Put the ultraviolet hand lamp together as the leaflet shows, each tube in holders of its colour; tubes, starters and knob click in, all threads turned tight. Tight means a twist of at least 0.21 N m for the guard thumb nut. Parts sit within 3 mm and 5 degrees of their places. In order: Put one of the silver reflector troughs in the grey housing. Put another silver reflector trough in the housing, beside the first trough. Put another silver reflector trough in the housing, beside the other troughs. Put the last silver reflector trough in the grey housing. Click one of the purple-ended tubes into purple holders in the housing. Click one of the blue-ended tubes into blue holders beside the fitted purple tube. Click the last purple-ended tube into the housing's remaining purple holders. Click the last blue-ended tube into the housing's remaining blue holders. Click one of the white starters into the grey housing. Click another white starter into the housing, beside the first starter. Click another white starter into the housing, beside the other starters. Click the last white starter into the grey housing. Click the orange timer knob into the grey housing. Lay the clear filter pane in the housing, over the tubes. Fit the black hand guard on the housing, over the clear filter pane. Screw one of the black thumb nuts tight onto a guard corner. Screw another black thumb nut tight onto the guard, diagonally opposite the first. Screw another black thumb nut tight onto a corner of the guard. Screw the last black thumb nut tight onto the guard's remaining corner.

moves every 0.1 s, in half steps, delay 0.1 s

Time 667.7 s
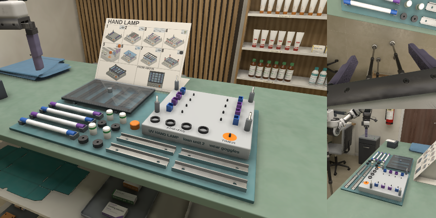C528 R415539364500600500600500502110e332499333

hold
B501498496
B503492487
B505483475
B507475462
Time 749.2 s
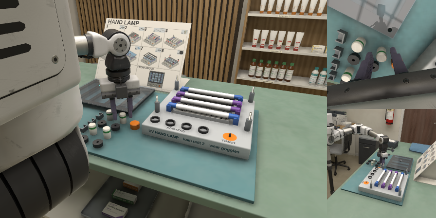C528 R466591400501600500596499529029e393530346

hold
hold
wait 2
R502478499
R507456496
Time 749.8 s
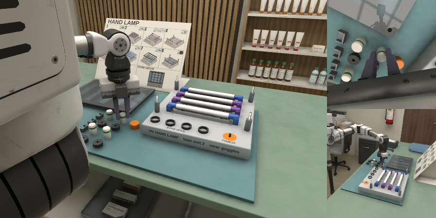C528 R466591400501600500596499529020e393530346

R532444485
R560446471
R582450460
R588458458
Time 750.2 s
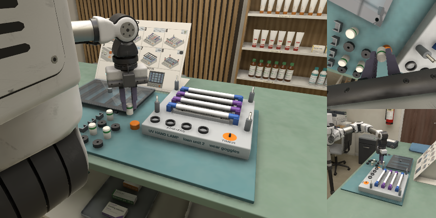C528 R476579395501600500596499529020e398522349

R583468459
R573482465
R547506478
R522526489
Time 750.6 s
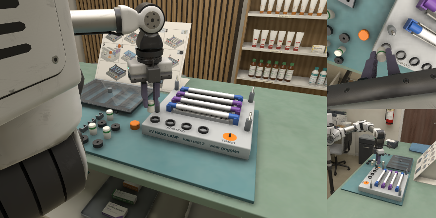C528 R490575389500600500596500529020e405519355

R507524496500498500500
hold
R500500500500500500500
hold
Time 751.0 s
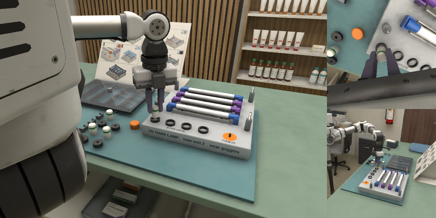C528 R492578388500600500595500530020e407520357

hold
R500504500
R500506500
R500510500
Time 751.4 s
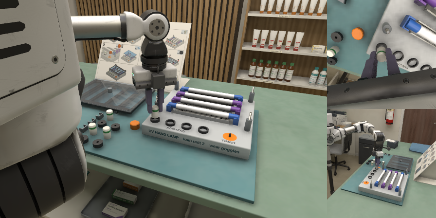C528 R492579388501600500595500530020e406520357

R500512500
R500514500
R500516500
R500516500
